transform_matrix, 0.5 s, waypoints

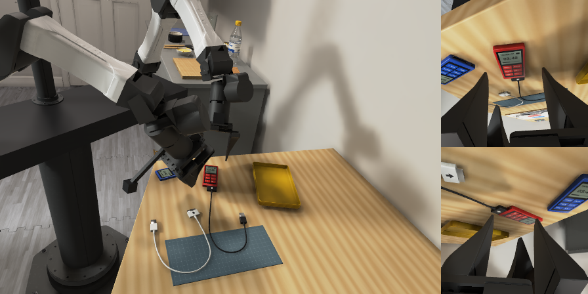R 515 30 54, 13 62 -78, -96 27 5, 49. L 501 165 46, 33 -42 -84, 81 58 3, 65. Camera 873 -416 526, -44 72 -54, 80 59 13
right matrix: -0.238 -0.963 0.129 0.515 -0.741 0.266 0.616 0.030 -0.627 0.051 -0.777 0.054; gripper: 0.049
left matrix: -0.478 0.815 0.328 0.501 0.697 0.579 -0.423 0.165 -0.535 0.026 -0.845 0.046; gripper: 0.065

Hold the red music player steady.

right matrix: -0.218 -0.968 0.127 0.517 -0.750 0.249 0.613 0.032 -0.625 0.039 -0.780 0.047
left matrix: -0.478 0.814 0.330 0.501 0.696 0.580 -0.423 0.165 -0.535 0.028 -0.844 0.045
